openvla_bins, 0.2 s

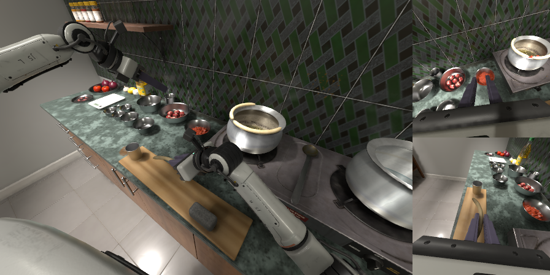R -113 86 537, -61 15 78, 63 -50 59, 14. L -174 -194 569, 53 17 83, 71 46 -54, 27. Base. Head 23 40. Camera 548, 0 -76 -64

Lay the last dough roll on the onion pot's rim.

155 95 115 128 136 135 26 128 128 128 128 128 128 53 128 128 128 128 128
